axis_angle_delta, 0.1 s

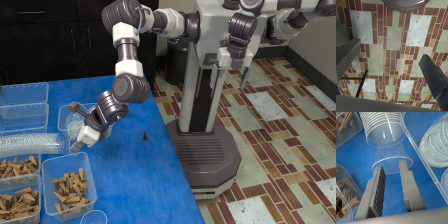R 506 -568 34, -9 -57 -82, -99 16 0, 24. L 307 -38 137, 0 0 -100, 0 100 0, 104. Camera 1132 -381 723, -75 12 -65, 9 99 8

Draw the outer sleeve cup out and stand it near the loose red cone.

right position: -0.1 -0.7 -1.0
left position: 0.0 0.0 0.0; rotation: -0.80 -0.60 0.09 0.1
